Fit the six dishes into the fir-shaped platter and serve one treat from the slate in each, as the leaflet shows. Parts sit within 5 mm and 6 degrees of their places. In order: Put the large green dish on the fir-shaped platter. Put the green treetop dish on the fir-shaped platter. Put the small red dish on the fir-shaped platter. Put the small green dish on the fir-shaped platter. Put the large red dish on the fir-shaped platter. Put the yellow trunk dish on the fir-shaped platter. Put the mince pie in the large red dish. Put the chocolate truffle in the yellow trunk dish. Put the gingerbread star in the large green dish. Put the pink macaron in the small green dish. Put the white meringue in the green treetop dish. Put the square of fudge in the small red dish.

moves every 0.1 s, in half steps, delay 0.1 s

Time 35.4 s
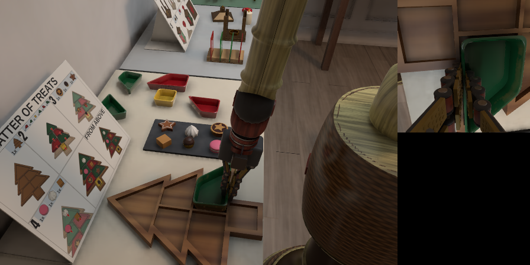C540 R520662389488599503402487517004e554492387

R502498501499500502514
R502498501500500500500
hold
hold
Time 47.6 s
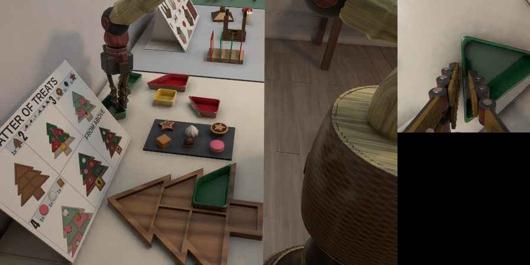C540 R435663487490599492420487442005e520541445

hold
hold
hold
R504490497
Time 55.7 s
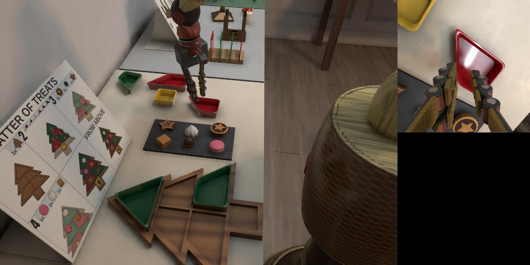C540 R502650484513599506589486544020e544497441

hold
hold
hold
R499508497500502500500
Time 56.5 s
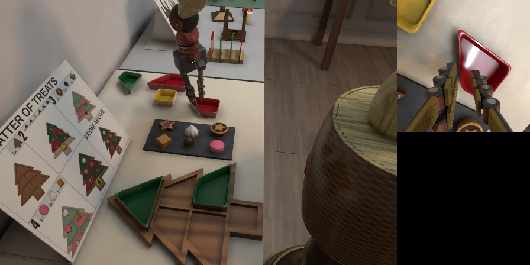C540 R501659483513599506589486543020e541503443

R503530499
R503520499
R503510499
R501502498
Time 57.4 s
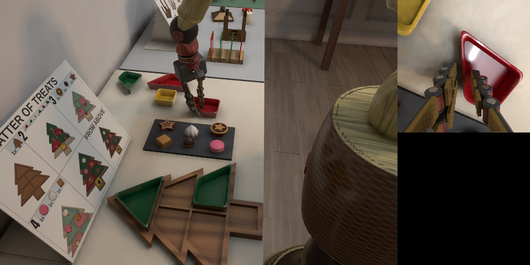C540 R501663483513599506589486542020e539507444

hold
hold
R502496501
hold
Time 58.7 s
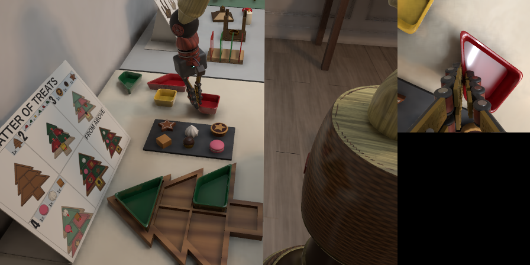C540 R501651479512599506591487538003e542499441

R485444407499536497500
R480470382499552497500
R478488372499560497500
R479496370498564499500
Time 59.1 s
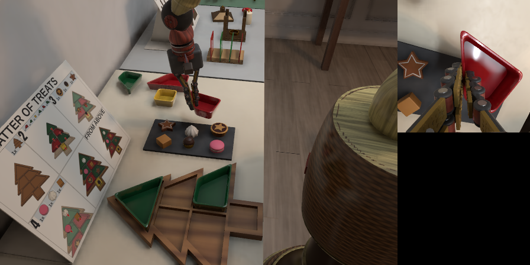C540 R496646454515599501599485501003e540492428

R480496373498566499500
R481496374498568499500
R482498372498568499500
R480498373499566502500
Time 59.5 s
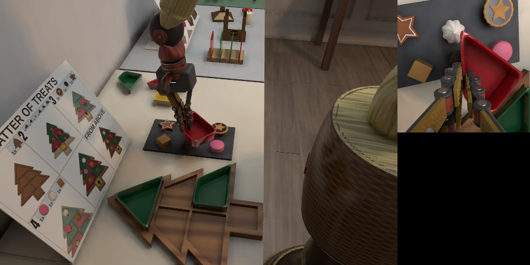C540 R492646430514599495590485459003e537490415

R479498375499566502500
R481502383497566501500
R484510395496564498500
R488516422498552499500
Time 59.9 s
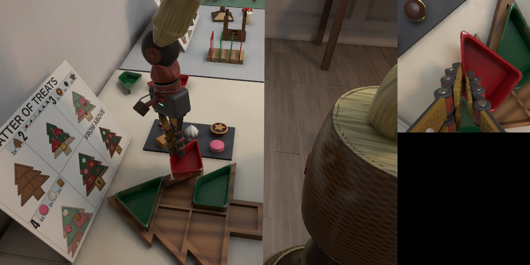C540 R487647405510599489561486422003e535489402

R494520454497536501500
R499516479497522501500
R503506495497510501500
hold
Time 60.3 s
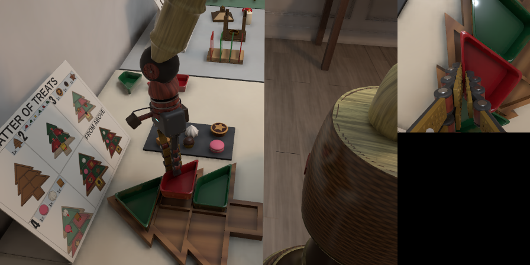C540 R486651398507599487545485412003e533491400

hold
hold
R498510504
R496524507
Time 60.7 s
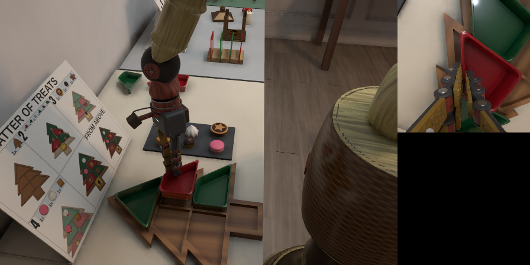C540 R486652398507599487545485412004e532492400

R499536506
R501538503
R504530500
R504516502
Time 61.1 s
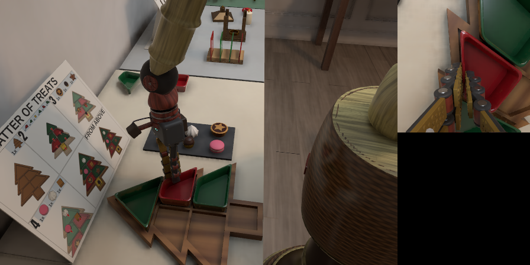C540 R486660399508599486545485412004e528498401

R502504501
hold
hold
R502496501500500500500
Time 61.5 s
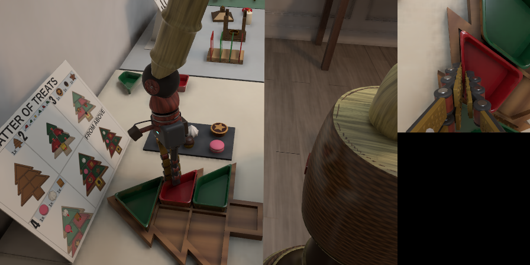C540 R486661399507599486546485412003e528499401

hold
hold
hold
R502498501500500500514
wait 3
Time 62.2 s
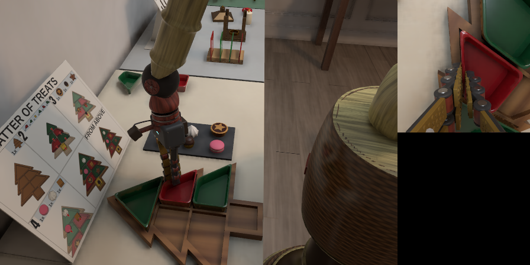C540 R485661399507599486546485412003e528499401

hold
hold
hold
hold
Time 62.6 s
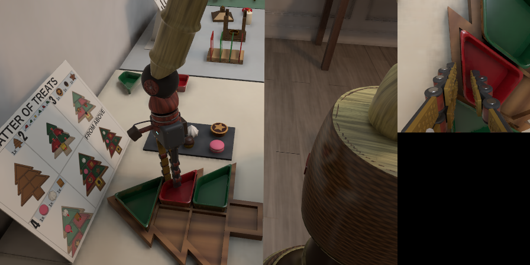C540 R485661399507599486546485412020e528499401

R504492500
R504478502
R499460511
R493438532502498501500
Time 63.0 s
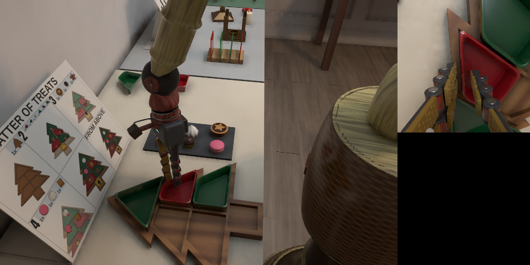C540 R485657400507599487546485412020e530496401

R484434562502494501500
R474452595504488502500
R467476618506482501500
R463492625506478501500
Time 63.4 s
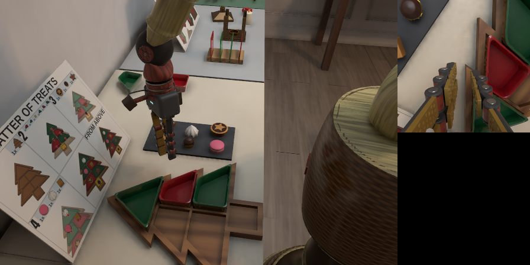C540 R480647418506599490553488416020e533492410

R463496625507478504500
R465498626508478506500
R465498626508476506500
R465496626508476506500
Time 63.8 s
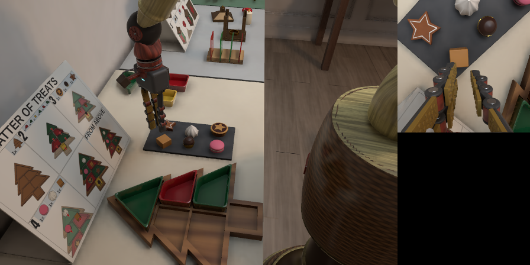C540 R471647445504600495567493426020e532498422

R462498627508478506500
R462498627507478508500
R464500628507476508500
R465498626507476508500
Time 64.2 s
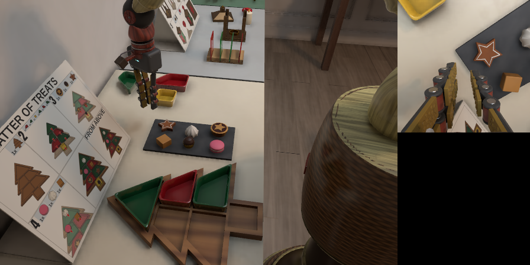C540 R463647472500600499578499438020e531507434

R463498625507478508500
R463498625507478508500
R463500625506476510500
R462500627506476510500
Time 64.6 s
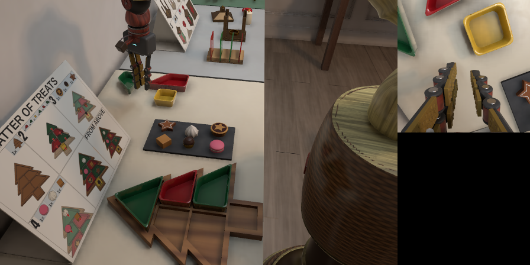C540 R453647503494600503589506454020e530519447

R465502621506478510500
R468508607504478509500
R476514582504480509500
R485518551504486506500
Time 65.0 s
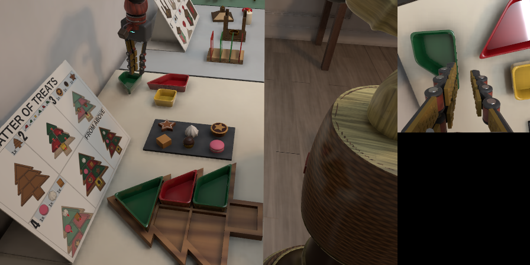C540 R447649524489599503594512468020e530539458

R493514523504492505500
hold
hold
hold
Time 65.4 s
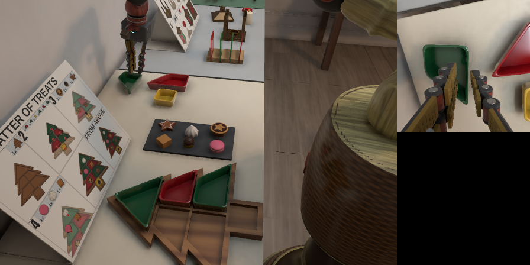C540 R446651526487599504595513470020e530543459

hold
R501498498
hold
R501504494500502500500
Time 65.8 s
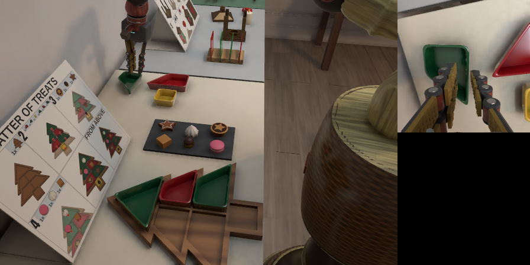C540 R446651527487599505594514470020e530544459

R501512489500506500500
R501526489500506500500
R501534494501506503500
R502536496
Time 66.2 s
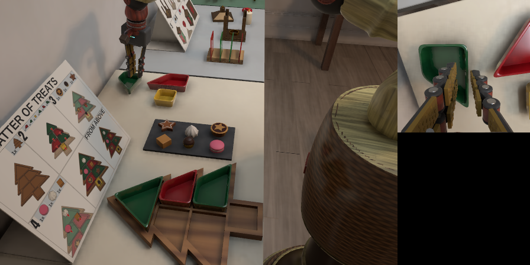C540 R446657525487599505593514466020e530547459

R502528496
R502518496500500500500
R502508496
hold
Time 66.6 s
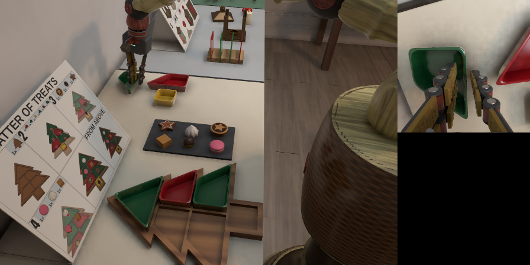C540 R445662526487599505593514466020e529551459

R505500496
hold
hold
R502494496500500500480
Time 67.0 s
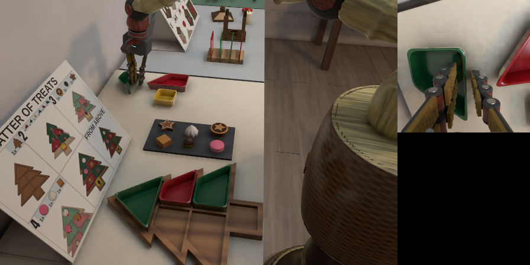C540 R446663525487599505593514466020e529552459

hold
hold
hold
hold
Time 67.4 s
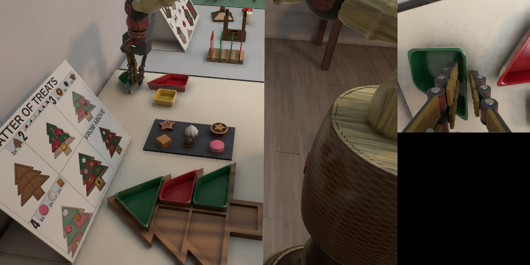C540 R445663525487599505593514466009e529552460

hold
hold
hold
hold
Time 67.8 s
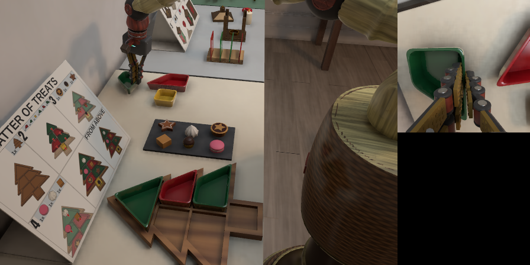C540 R445663525487599505593514466004e529552460

R503482495
R503464495
R508438479
R516420455
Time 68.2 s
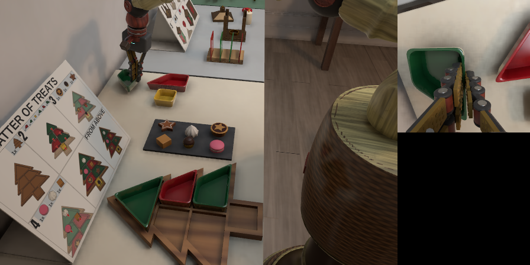C540 R446657524487599505593514466003e530544458

R525428421502498501500
R533456391
R538482373498496499500
R538492369498496499500
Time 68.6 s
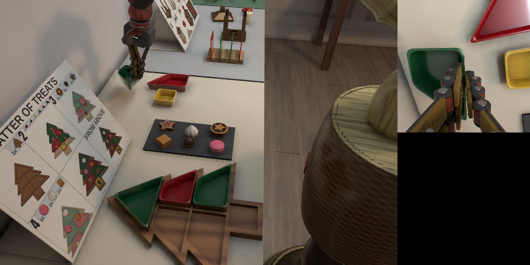C540 R452647503485599506593516468003e533518448

R540496368498496499500
R540496368498494499500
R540496370
R541496371498496499500
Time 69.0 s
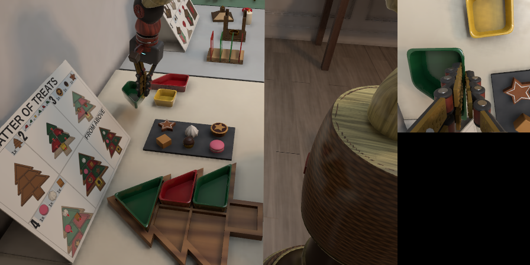C540 R461647475485599505594516471003e535503434

R541496371498496499500
R540496370498496499500
R540496370498496499500
R540496372500496500500
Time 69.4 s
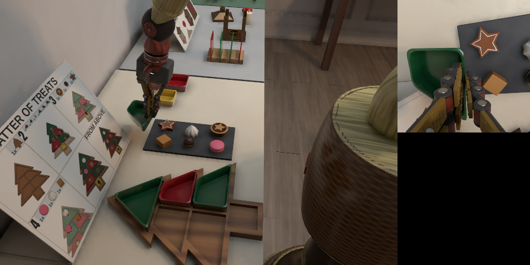C540 R469647446485599505595516473003e537494419

R540496372499496502500
R540498372497494501500
R540498372
R540496372498496499500
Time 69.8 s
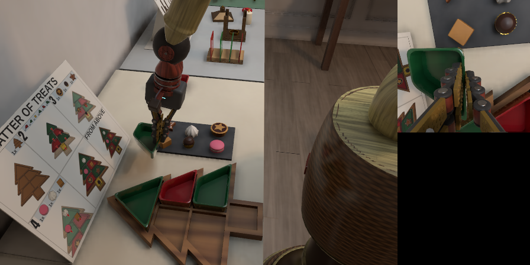C540 R479647415484599505596517477003e540488404

R540496372500496500500
R540496372499496502500
R540498372497496501500
R540498372497494501500
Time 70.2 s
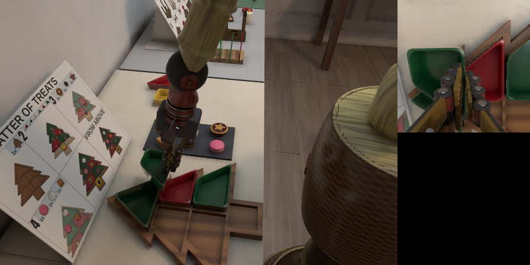C540 R487647387483599505596517480003e544485387

R535504383e504504430
R532510397499496502500e499510436
R524518427
R515520458498498499500
